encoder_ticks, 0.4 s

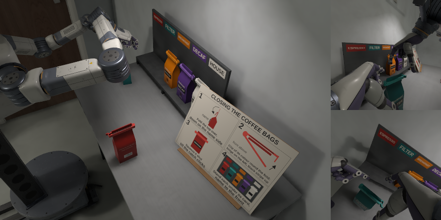R joints 101 36 -88 104 65 -89 89, 593 -119 224, 2 10 -100, 94 -34 -1, 96, tips 15 -13 123, 24 104 125, 6 106 125, -10 40 65, -21 39 59. L joints 52 21 -36 81 97 -59 -7, 605 -21 189, -24 -74 -63, -68 59 -43, 70, tips 15 12 123, 15 -104 124, 6 -43 74, -10 -40 66, -21 -39 59. Torso joints 605. Base. Camera -31 -1050 891, 50 50 -71, 72 -70 1
3199,2454,1044,3230,2784,1031,3059,96,15,-13,123,24,104,125,6,106,125,-10,40,65,-21,39,59,2635,2284,1643,2975,3157,1382,1967,70,15,12,123,15,-104,124,6,-43,74,-10,-40,66,-21,-39,59,605,0,0,2048

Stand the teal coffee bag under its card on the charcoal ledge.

3144,2769,1139,3363,2920,1248,2808,96,15,-13,123,24,106,124,6,106,125,-10,40,65,-21,39,58,2642,2330,1591,3140,3006,1416,1843,70,15,11,123,15,-106,124,6,-43,74,-10,-40,65,-22,-39,59,605,0,0,2048
